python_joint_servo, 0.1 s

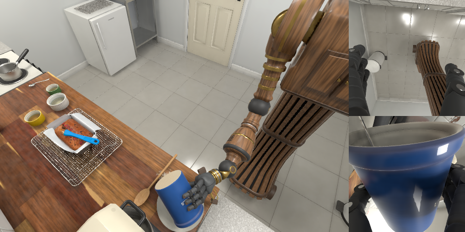R joints 11 -6 68 51 31 -93, 714 -270 117, 91 -39 11, 15 58 80, 110, tips 0 -65 146, 23 63 148, 0 63 148, -23 63 148. L joints -10 141 120 -47 57 -68, 437 370 397, 0 0 -100, 0 -100 0, 126, tips 0 76 145, 23 -74 147, 0 -74 147, -23 -74 147. Torso joints 925. Camera 875 -170 835, -50 -39 -78, -60 80 -2
right.servo_j([0.196, -0.113, 1.191, 0.897, 0.535, -1.628])
right.gripper.move(0.110)
right.move_thumb(0.000, -0.065, 0.146)
right.move_index(0.023, 0.063, 0.148)
right.move_middle(0.000, 0.063, 0.148)
right.move_ring(-0.023, 0.063, 0.148)
left.servo_j([-0.174, 2.463, 2.103, -0.824, 1.003, -1.183])
left.gripper.move(0.126)
left.move_thumb(0.000, 0.076, 0.145)
left.move_index(0.023, -0.074, 0.147)
left.move_middle(0.000, -0.074, 0.147)
left.move_ring(-0.023, -0.074, 0.147)
torso.move(0.925)

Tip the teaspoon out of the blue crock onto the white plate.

right.servo_j([0.176, -0.081, 1.227, 0.934, 0.515, -1.638])
right.gripper.move(0.096)
right.move_thumb(0.000, -0.030, 0.147)
right.move_index(0.023, 0.049, 0.150)
right.move_middle(0.000, 0.049, 0.150)
right.move_ring(-0.023, 0.049, 0.150)
left.servo_j([-0.168, 2.457, 2.108, -0.830, 1.006, -1.178])
